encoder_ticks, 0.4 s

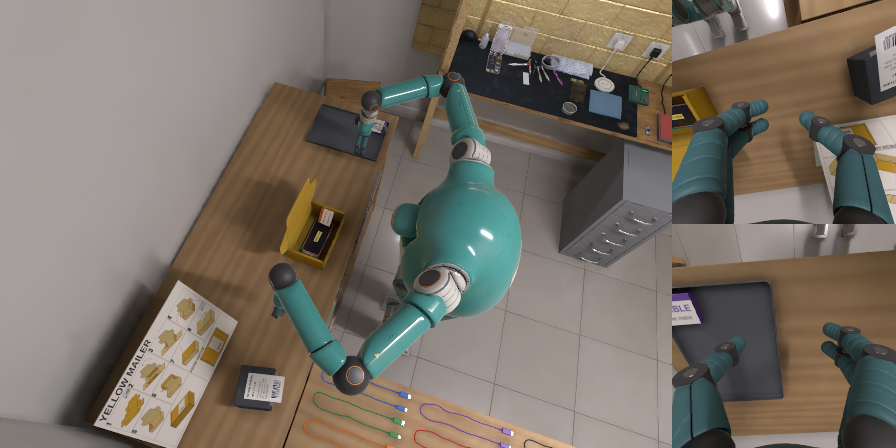R joints 47 84 -40 111 87 -86 -51, 399 -380 123, 2 1 -100, 1 100 1, 86, tips 0 -52 145, 12 50 147, -12 51 147. L joints 59 80 -35 106 92 -102 -67, 422 363 212, 0 0 -100, 28 96 0, 34, tips 0 26 145, 12 -25 147, -12 -25 146. Torso joints 482. Base. Camera 199 719 1510, 12 -46 -88, -95 -32 4
2584,3007,1597,3315,3042,1065,1466,86,0,-52,145,12,50,147,-12,51,147,2718,2957,1650,3257,3097,884,1288,34,0,26,145,12,-25,147,-12,-25,146,482,0,0,2048

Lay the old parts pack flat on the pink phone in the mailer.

2474,3127,1629,3210,3115,1158,1253,86,0,-52,145,12,51,147,-12,51,147,2719,2956,1650,3257,3096,883,1289,34,0,26,145,12,-25,147,-12,-25,146,482,0,0,2048
